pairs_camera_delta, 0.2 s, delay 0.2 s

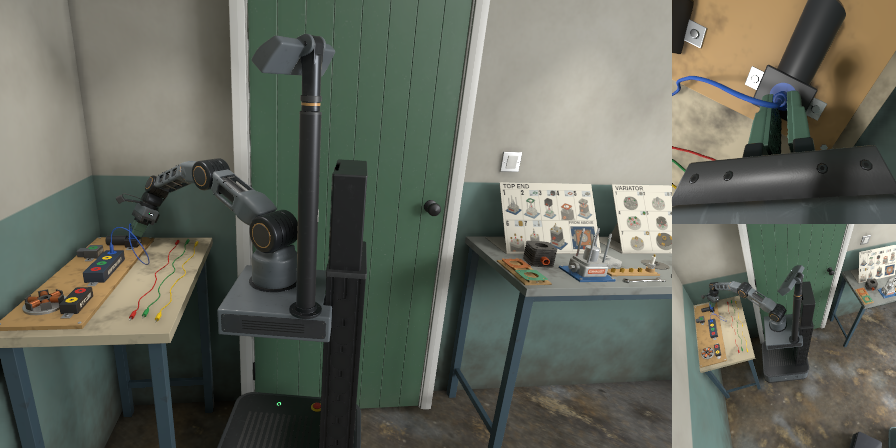R -754 30 1588, -41 91 -5, -67 -26 70, 11. Base. Camera 631, 5 -95 -32

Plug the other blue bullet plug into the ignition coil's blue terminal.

position x=+0 y=-1 z=+0 rotation rx=+0.3 ry=+0.2 rz=-0.4 grip=+15 | base forward=+0 left=+0 turn_left=+0.0
